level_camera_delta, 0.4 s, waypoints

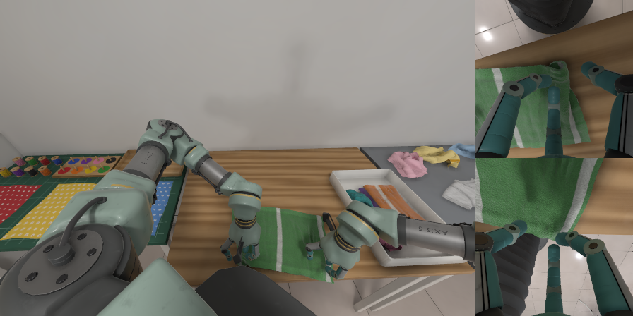R 273 596 215, 0 100 1, 90 0 -44, 32, tips 0 -48 147, 10 6 147, -10 6 147. L 22 596 249, 1 99 -15, -96 -3 -27, 33, tips 0 49 147, 10 -6 147, -10 -6 147. Base. Head 37 39. Camera 1441, 0 63 77, 100 0 0

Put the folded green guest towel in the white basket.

R493476503500561500501t500500500i501501500m500500500 L503468547503442508501t500500500i500500500m500500500 B500500500 E500500
